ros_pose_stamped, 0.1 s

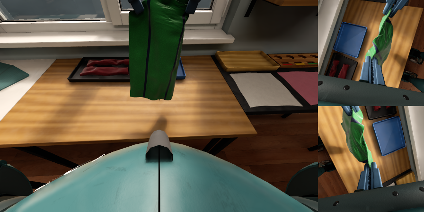R 448 -73 365, 35 16 -92, 94 -6 35, 2. L 446 49 366, 35 -37 -86, -94 -15 -32, 2. Base. Head 0 52. Camera 104 0 433, 62 0 -78, 0 -100 0
right_pose: {position: {x: 0.4477, y: -0.0728, z: 0.3653}, orientation: {x: 0.706, y: 0.681, z: 0.185, w: 0.068}}
right_gripper: {position: 0.0025}
left_pose: {position: {x: 0.4464, y: 0.0488, z: 0.3661}, orientation: {x: 0.710, y: -0.653, z: 0.263, w: 0.018}}
left_gripper: {position: 0.0023}
base: {forward: 0.0000, left: 0.0000, turn_left: 0.000}
head: {pan: 0.001, tilt: 0.902}

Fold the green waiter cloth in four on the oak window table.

right_pose: {position: {x: 0.4763, y: -0.0749, z: 0.3642}, orientation: {x: 0.702, y: 0.679, z: 0.200, w: 0.076}}
right_gripper: {position: 0.0003}
left_pose: {position: {x: 0.4741, y: 0.0484, z: 0.3652}, orientation: {x: 0.709, y: -0.655, z: 0.261, w: -0.004}}
left_gripper: {position: 0.0011}
